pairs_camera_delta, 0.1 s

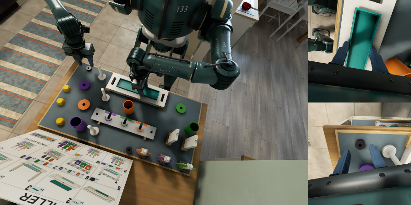R -334 -191 684, -15 39 91, 99 9 12, 44. L -52 -64 686, 5 45 89, -28 86 -42, 49. Base. Camera 1416, 14 -39 -91

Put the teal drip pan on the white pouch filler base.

L: grip=+11 | base forward=+0 left=+0 turn_left=+0.0
